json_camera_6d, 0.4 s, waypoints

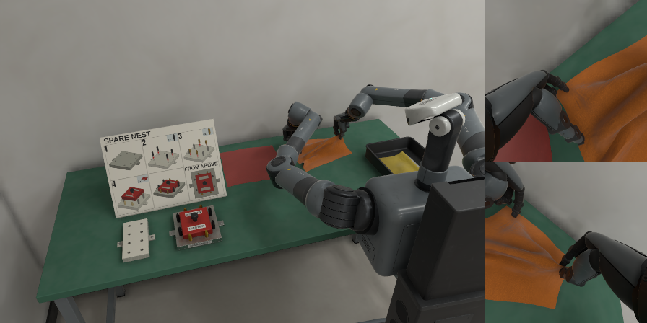R 426 -116 1674, 5 81 59, -24 -56 79, 0, tips 16 37 122, 24 50 123, 6 45 64, -14 43 56. L 233 -69 1699, 10 90 43, 24 40 -88, 64, tips 17 13 122, 28 -91 126, 6 -44 75, -13 -40 66. Base. Camera 1778, -6 -82 -58
{"right": {"position": [0.426, -0.116, 1.674], "rotation": [-0.969, 0.185, -0.166, -0.243, -0.559, 0.793], "gripper": 0.000, "thumb": [0.016, 0.037, 0.122], "index": [0.024, 0.050, 0.123], "middle": [0.006, 0.045, 0.064], "ring": [-0.014, 0.043, 0.056]}, "left": {"position": [0.233, -0.069, 1.699], "rotation": [0.965, -0.191, 0.179, 0.243, 0.401, -0.883], "gripper": 0.064, "thumb": [0.017, 0.013, 0.122], "index": [0.028, -0.091, 0.126], "middle": [0.006, -0.044, 0.075], "ring": [-0.013, -0.040, 0.066]}, "base": [0.000, 0.000, 0.000]}

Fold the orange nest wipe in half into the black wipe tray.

{"right": {"position": [0.426, -0.115, 1.676], "rotation": [-0.969, 0.185, -0.166, -0.242, -0.558, 0.794], "gripper": 0.000, "thumb": [0.018, 0.046, 0.119], "index": [0.023, 0.042, 0.120], "middle": [0.006, 0.045, 0.064], "ring": [-0.013, 0.043, 0.057]}, "left": {"position": [0.232, -0.073, 1.699], "rotation": [0.965, -0.190, 0.181, 0.244, 0.393, -0.887], "gripper": 0.068, "thumb": [0.017, 0.013, 0.122], "index": [0.028, -0.100, 0.124], "middle": [0.006, -0.044, 0.074], "ring": [-0.013, -0.040, 0.066]}, "base": [0.000, 0.000, 0.000]}
